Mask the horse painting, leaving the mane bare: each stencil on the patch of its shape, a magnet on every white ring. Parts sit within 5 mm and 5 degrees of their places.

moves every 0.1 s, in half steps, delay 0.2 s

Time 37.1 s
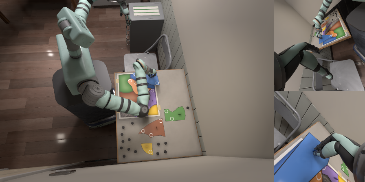C568 R539767390501600500600499510000t513531605i518542606m503544605e519735314 L490714474500600500443500582081t513510603i518411604m503410605e420707514

hold
hold
R499498498
hold
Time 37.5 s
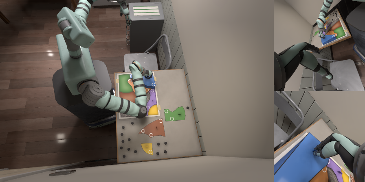C568 R534771390500600500600500510000t513531605i518542606m503544605e517738313 L490714474500600500443500582081t513510603i518411604m503410605e420707514

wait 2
R502514499501510502500
R504530499502520503500
R502528499501516502500
R499520498
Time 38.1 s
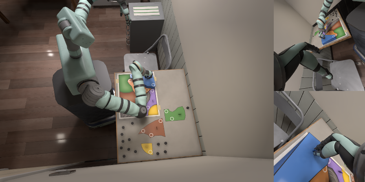C568 R534773390500600500600500506000t513531605i518542606m503544605e517739314 L490714474500600500443500582081t513510603i518411604m503410605e420707514

R499514498
R499508498502500499500
R498502497
hold
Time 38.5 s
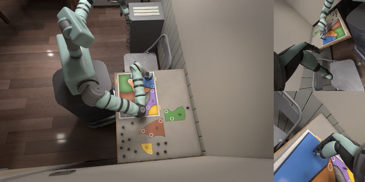C568 R535778390499600500600501499000t513531605i518542606m503544605e516742315 L490714474500600500443500582081t513510603i518411604m503410605e420707514

hold
R499498498t501506498i500497499m500498499
Rt500502500i500499500m500499500
Rt500499500i500501500m500501500
Rt500499500i500501500m500502500
Rt500498500i500502501m500502500
Rt500498500i500503500m500503500
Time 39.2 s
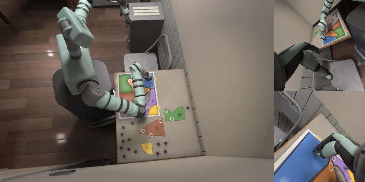C568 R535779390499600501600501499001t512530605i518543606m503545606e515742315 L490714474500600500443500582081t513510603i518411604m503410605e420707514

Rt500495500i499507500m500506500
R499494498t500495500i500510500m500507500
R499492498t500497500i500508500
R499484498
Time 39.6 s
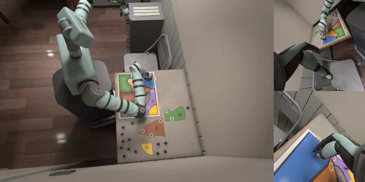C568 R535779390499600501600501499007t512528605i518546606m503548605e515742315 L490714474500600500443500582081t513510603i518411604m503410605e420707514

R498474497
R502468492500504500500
R512468482500512500500
R525472466503522501500
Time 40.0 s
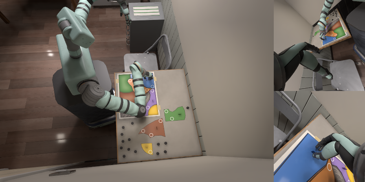C568 R535776390499600501600501499016t512525605i518554606m503554605e516741315 L490714474500600500443500582081t513510603i518411604m503410605e420707514

R538478450504532499500
R552484434506542498500
R561490420506550498500
R569492410505554497500
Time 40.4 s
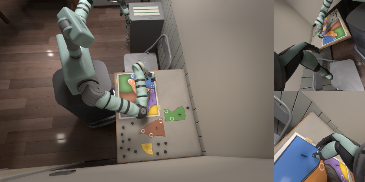C568 R541770383499600503599501483017t512525605i518554606m503554605e517737311 L490714475500600500443500582081t513510603i518411604m503410605e420707514

R575494403504554495500
R578496401504554495500
R578498401505554494500
R576498402505554494500
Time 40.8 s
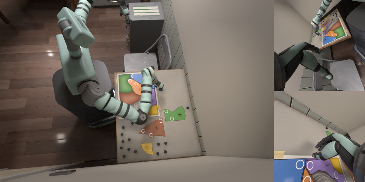C568 R556769364504600507584501446017t512525605i518554606m503554605e517732302 L490714474500600500443500582081t513510603i518411604m503410605e420707514

R578496401503554493500
R577498404502554492500
R577498404502554492500
R570504411500550493500
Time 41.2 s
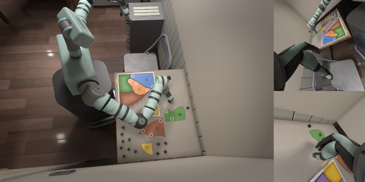C568 R574769343511599508555501416017t512525605i518554606m503554605e516728296 L490714474500600500443500582081t513510603i518411604m503410605e420707514

R557512427500542493500
R542516448500532493500
R529516464499522496500
R515512480499512498500
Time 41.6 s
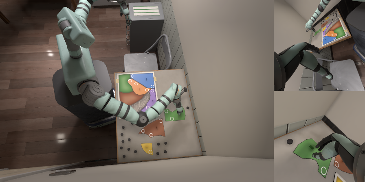C568 R590771324517598504520501402017t512525605i518554606m503554605e518727300 L490714474500600500443500582081t513510603i518411604m503410605e420707514

R504504492
R500498500499500498500
hold
hold
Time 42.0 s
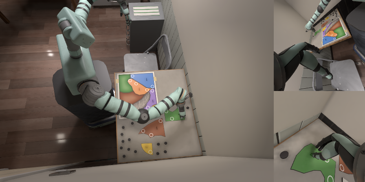C568 R595774318519598502509500400017t512525605i518554606m503554605e520727303 L490714474500600500443500582081t513510603i518411604m503410605e420707514

hold
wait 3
R496496501
hold
R497498499
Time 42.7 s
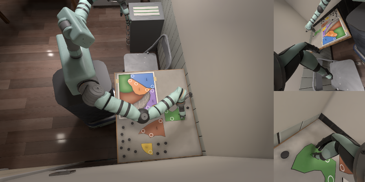C568 R595774318520598502509500400017t512525605i518554606m503554605e520727304 L490714474500600500443500582081t513510603i518411604m503410605e420707514

hold
R497498499
R497508502
R495520506
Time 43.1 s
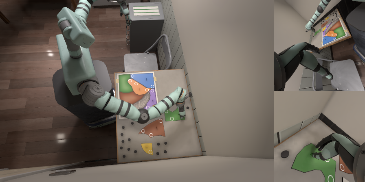C568 R595774319520598502509500400017t512525605i518554606m503554605e520727303 L490714474500600500443500582081t513510603i518411604m503410605e420707514

R495522503
R497518499t500506500i500496500m500497500
R497512499t500508500i500493500m500495500
R497504499m500495500
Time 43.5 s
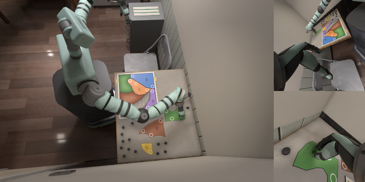C568 R595778320520598502509500400017t512525605i518554606m503554605e519729305 L490714474500600500443500582081t513510603i518411604m503410605e420707514

Rt500507499i500493499m500494499
Rt500506499i500493499m500494499
Rm500495500
Rt501503499i500498499m501500500
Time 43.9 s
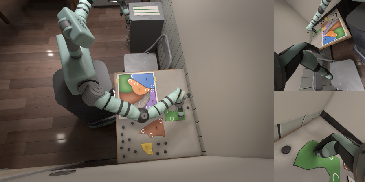C568 R595780319520598502509500400002t512532605i518547606m503548605e519729305 L490714474500600500443500582081t513510603i518411604m503410605e420707514

Rt501508497i499497498m501500499
R497494499t501509497i499496498m500499499
R497488499i499495498m500498499
R497478499m500497499
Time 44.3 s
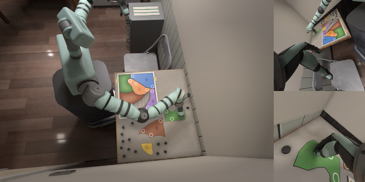C568 R595780319520598502509500400000t513533605i518545606m504546605e519729305 L490714474500600500443500582081t513510603i518411604m503410605e420707514

R498468497
R498462497
R497458499500498500500
R492456503500490500500
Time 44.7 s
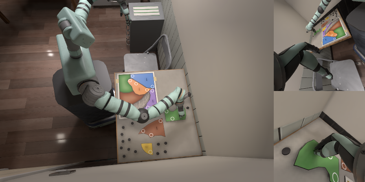C568 R595776319520598502509500400000t513534605i518546605m504546605e519728304 L490714474500600500443500582081t513510603i518411604m503410605e420707514

R485456506500478500500
R474464508500464500500
R465474512500452500500
R458482516500440500500
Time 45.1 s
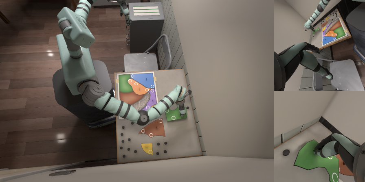C568 R593767320520598503518500402000t513534605i517546605m504546605e519725299 L490714474500600500443500582081t513510603i518411604m503410605e420707514

R451488521500430500500
R446492524501428502500
R446494527501428502500
R446496527503428501500e456476443
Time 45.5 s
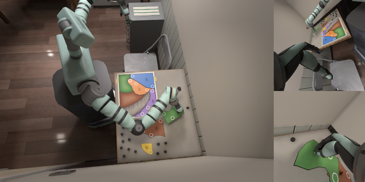C568 R584763324517598511558499419000t513534605i517546605m504546605e511724285 L490714474500600500443500582081t513510603i518411604m503410605e420707514

R443496527503428501500
R443496527501428502500
R446496527500428500500
R446498527502426499500
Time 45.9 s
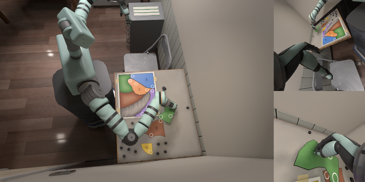C568 R572763331508598518592500461000t513534605i517546605m504546605e501719272 L490714474500600500443500582081t513510603i518411604m503410605e420707514

R446498527503426501500
R444496528501428502500
R444496528501428502500
R447496529503428501500
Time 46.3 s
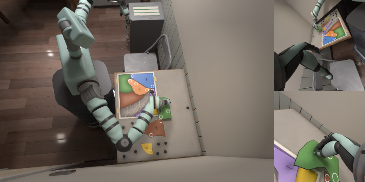C568 R560763337497598519599500516000t513534605i517546605m504546605e494713264 L490714474500600500443500582081t513510603i518411604m503410605e420707514

R447496529503428501500
R444498528503428501500
R445498530502428499500
R445498530500428500500
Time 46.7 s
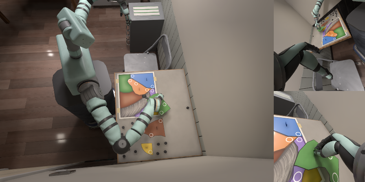C568 R547763343487598514576500565000t513534605i517546605m504546605e492709263 L490714474500600500443500582081t513510603i518411604m503410605e420707514

R445498530501428502500
R445496530501428502500
R444496531501428502500
R443498529500426500500
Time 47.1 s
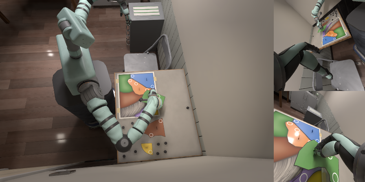C568 R535763349481598506531500595000t513534605i517546605m504546605e495714265 L490714474500600500443500582081t513510603i518411604m503410605e420707514

R443498529500428500500
R444496531501428502500
R442496532501428502500
R441498530500428500500
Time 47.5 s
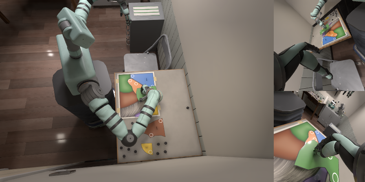C568 R522763355481598495476500597000t513534605i517546605m504546605e502720273 L490714474500600500443500582081t513510603i518411604m503410605e420707514

R443498529500428500500
R443498529500428500500
R440500529500428500500
R440508529500430500500
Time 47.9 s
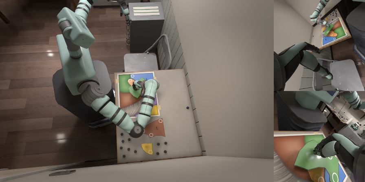C568 R510763362486598486428500569000t513534605i517546605m504546605e511724285 L490714474500600500443500582081t513510603i518411604m503410605e420707514

R443518527500432500500
R452524523500440500500e518526577
R461526517500450500500
R471524510500464500500
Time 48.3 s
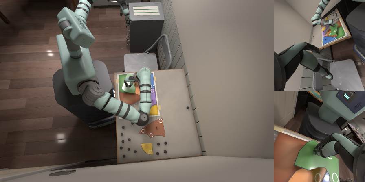C568 R497765368496598481402500522000t513534605i517546605m504546605e519727302 L490714474500600500443500582081t513510603i518411604m503410605e420707514

R480516506500478500500
R489506502500490500500
hold
hold
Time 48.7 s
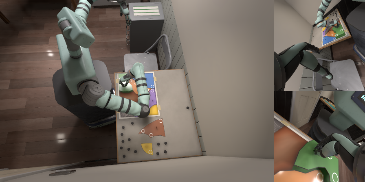C568 R491771371502598480400500492000t513534605i517546605m504546605e521731313 L490714474500600500443500582081t513510603i518411604m503410605e420707514

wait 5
R501498497
hold
hold
Rt500506498m500497498
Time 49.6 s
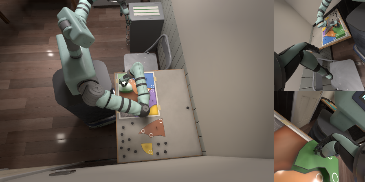C568 R491771371502598480400500491000t513534605i517546605m504546605e521732314 L490714474500600500443500582081t513510603i518411604m503410605e420707514

R499502498501500502500
R502518499505500504500
R506532501507502507500
R504530502507502507500
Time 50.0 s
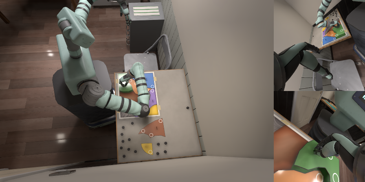C568 R491771371501598480400499491000t512534605i517545605m503546605e520732313 L490714474500600500443500582081t513510603i518411604m503410605e420707514

R500522500
R499514498
R499508498
hold
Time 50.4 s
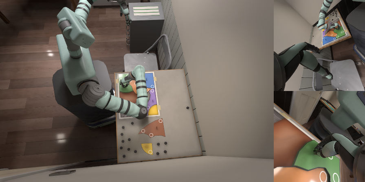C568 R492778372496599484400495492000t512534605i517545605m503546605e517738312 L490714474500600500443500582081t513510603i518411604m503410605e420707514

hold
hold
R498500497500502500500
R497498495500504500500
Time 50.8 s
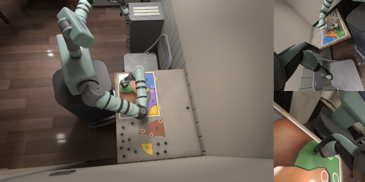C568 R492779372497599484400495492000t512534605i517545605m503546605e517738312 L490714474500600500443500582081t513510603i518411604m503410605e420707514

R498500497
Rt500505498i500497499m500498499
Rt500502500i500499500m500499500
R499498496t500499500i500501500m500501500
Rt500499500i500501500m500502500
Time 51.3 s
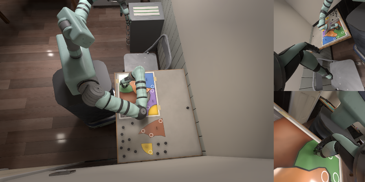C568 R492779372496599484400495494000t512533605i518545605m503546605e517738311 L490714474500600500443500582081t513510603i518411604m503410605e420707514

Rt500498500i500502500m500502500
R499498498t500498500i500503500m500503500
Rt500494500i500506500m500506500
Rt501494500i500506500
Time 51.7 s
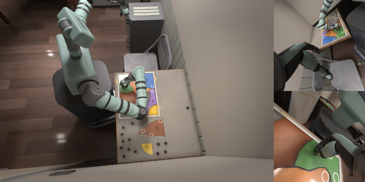C568 R492779371496599484400495494003t512531605i518547605m503548605e517738311 L490714474500600500443500582081t513510603i518411604m503410605e420707514

R499496498
R499492498
R499486498m500501501
R499476498
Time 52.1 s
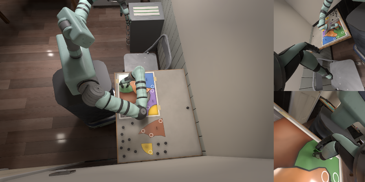C568 R492779372496599484400495494015t513526605i518553605m503553605e517738311 L490714474500600500443500582081t513510603i518411604m503410605e420707514

R501468497500504500500e505486497
R505466494500514500500
R510466490502526499500
R520474487502540499500
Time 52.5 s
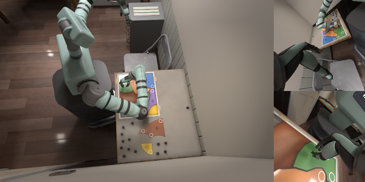C568 R492774372496599484400496497016t513525605i518553605m503554606e518736311 L490714474500600500443500582081t513510603i518411604m503410605e420707514

R528482481503554501500
R536488478504564499500
R539492476503570498500e461504425
R542494474502572496500e456504428
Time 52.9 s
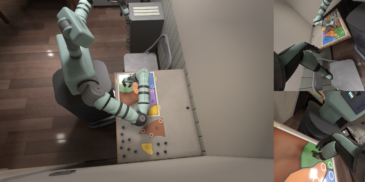C568 R497769369492599488405496531016t513525605i518553605m503554606e516733300 L490714474500600500443500582081t513510603i518411604m503410605e420707514

R545494474502572496500
R544496475502570496500
R542498476501570497500
R544498475501572497500
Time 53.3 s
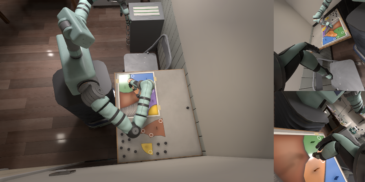C568 R507768364490599495436497576016t513525605i518553605m503554606e507733284 L490714474500600500443500582081t513510603i518411604m503410605e420707514

R544498475501572494500
R544498475499570496500e459488460
R542498476499570496500e463490467
R542498476499572496500e469486473
